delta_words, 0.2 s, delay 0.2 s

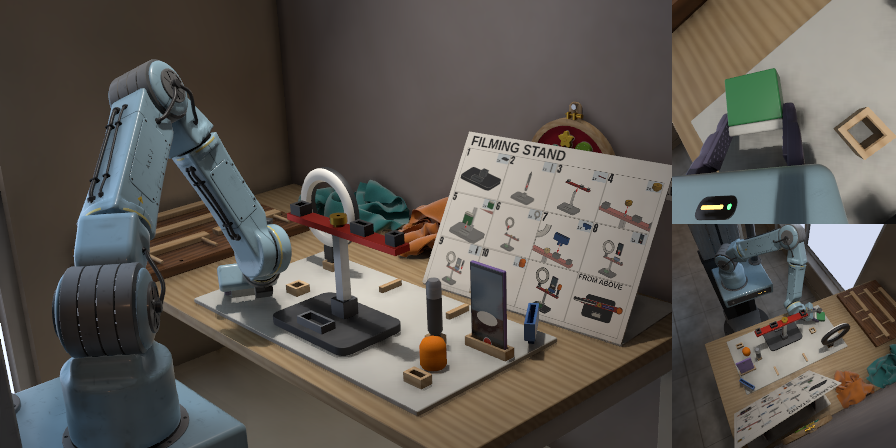R -192 714 1696, -14 64 75, 98 0 18, 56. Base. Camera 738, -2 33 94, 100 7 0

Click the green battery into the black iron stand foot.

R left 4 up 18 near 15 tipnear 3 ccw 3 close 10 B500500500
